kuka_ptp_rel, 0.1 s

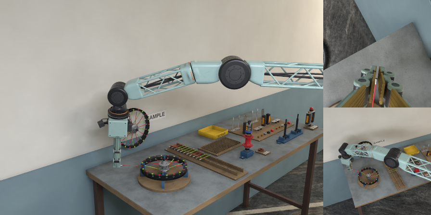R joints -2 82 25 -8 67 -8, 1177 5 82, 11 -12 -99, 22 -96 14, 5. Torso joints 260. Base. Camera 802 1319 733, 12 -95 -28, -99 -12 0

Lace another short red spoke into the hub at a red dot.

PTP_REL {A1 -0.27, A2 0.82, A3 -1.97, A4 0.42, A5 2.17, A6 -0.08}
GRIP(0.0)
